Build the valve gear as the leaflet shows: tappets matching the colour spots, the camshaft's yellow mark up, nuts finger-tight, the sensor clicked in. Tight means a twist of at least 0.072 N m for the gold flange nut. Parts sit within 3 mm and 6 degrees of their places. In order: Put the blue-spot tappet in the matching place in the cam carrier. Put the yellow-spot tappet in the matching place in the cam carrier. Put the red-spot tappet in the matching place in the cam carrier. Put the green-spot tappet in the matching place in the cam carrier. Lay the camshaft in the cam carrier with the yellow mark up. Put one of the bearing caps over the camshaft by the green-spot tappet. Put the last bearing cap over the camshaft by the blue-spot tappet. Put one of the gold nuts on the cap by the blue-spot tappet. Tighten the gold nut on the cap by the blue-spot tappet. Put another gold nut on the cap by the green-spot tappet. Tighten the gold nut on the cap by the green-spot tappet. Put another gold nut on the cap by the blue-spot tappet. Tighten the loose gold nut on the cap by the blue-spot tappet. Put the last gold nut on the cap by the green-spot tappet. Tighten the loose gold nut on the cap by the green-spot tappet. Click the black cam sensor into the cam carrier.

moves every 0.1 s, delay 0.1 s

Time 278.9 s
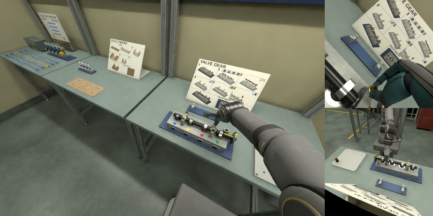C545 R569628343498600499553502585001t511529603i514548605m505537556e550553246

R501499500501545498500
R501499500501542499500
R501499500500540499500i506472485m500500498
R501499500500540499500
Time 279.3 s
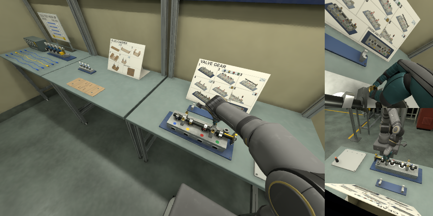C545 R569628343499600500587501549001t511529604i514548605m505537554e550555252

R501499499500539499500
R501499499500539500500t508528487i506473485
R500499499500539500500
R500499499499539500500
